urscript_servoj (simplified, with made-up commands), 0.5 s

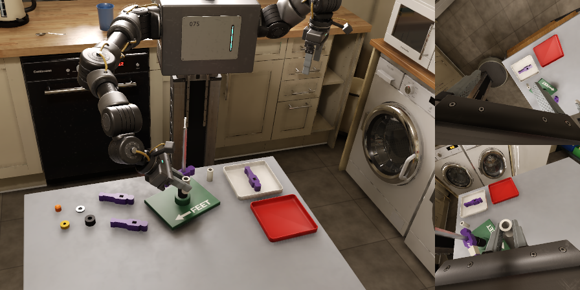R joints 91 26 -103 49 -51 53 -139, 688 -176 211, 0 77 -64, 100 0 -1, 21. L joints 153 37 -124 122 -72 45 -141, 402 279 428, 0 0 -100, 78 -63 0, 110. Torso joints 718. Camera 1638 -355 1050, -78 22 -58, 22 97 7
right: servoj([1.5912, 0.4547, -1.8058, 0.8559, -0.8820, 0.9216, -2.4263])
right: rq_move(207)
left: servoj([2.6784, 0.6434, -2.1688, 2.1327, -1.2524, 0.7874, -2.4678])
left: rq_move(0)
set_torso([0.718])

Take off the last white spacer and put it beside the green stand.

right: servoj([1.3261, 0.4415, -1.6744, 0.7714, -0.6777, 0.6756, -2.3231])
right: rq_move(255)
left: servoj([2.6786, 0.6447, -2.1697, 2.1328, -1.2529, 0.7874, -2.4692])
